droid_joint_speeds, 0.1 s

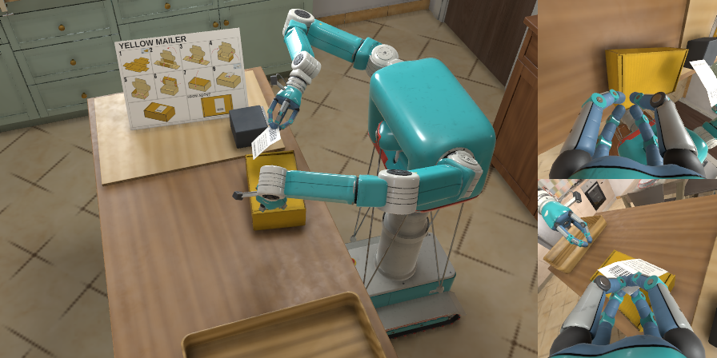R joints 92 64 -60 126 -118 50 35, 487 -55 205, 62 63 -46, -8 -54 -84, 0, tips 0 -5 122, 6 0 122, 0 6 121, -6 0 122. L joints 119 53 -110 61 -26 81 -31, 563 191 169, -9 -49 -87, 63 -70 33, 13, tips 0 13 123, 13 0 123, 0 -13 123, -14 0 123. Torso joints 324. Base. Camera 792 1161 1329, -15 -66 -73, -97 24 -2

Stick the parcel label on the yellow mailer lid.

[0.06, -0.56, -0.16, -0.26, -0.44, 0.11, 0.48, 1.00, 0.000, 0.000, 0.000, 0.000, 0.000, 0.000, 0.000, 0.000, 0.000, 0.000, 0.000, 0.000, 0.00, 0.01, 0.00, 0.01, 0.00, -0.01, 0.00, 0.89, 0.000, 0.000, 0.000, 0.000, 0.000, 0.000, 0.000, 0.000, 0.000, 0.000, 0.000, 0.000, 0.001, 0.000, 0.000, 0.00]
